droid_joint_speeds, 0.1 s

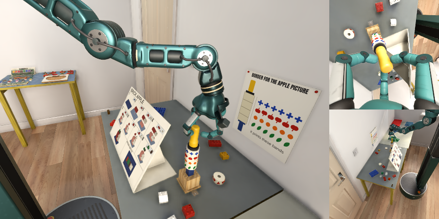R joints 45 46 44 -7 -67 -164, 458 -377 988, -14 24 -96, -48 83 28, 32, tips 0 -25 136, 21 12 136, -21 12 136. Torso joints 844. Base. Camera 102 -653 1304, 56 69 -47, 78 -62 2

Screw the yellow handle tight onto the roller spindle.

[0.00, 0.01, -0.02, 0.00, 0.01, 0.00, 0.79, 0.000, 0.000, 0.000, 0.000, 0.000, 0.000, 0.000, 0.000, 0.000, 0.000, 0.000, 0.000, 0.00]
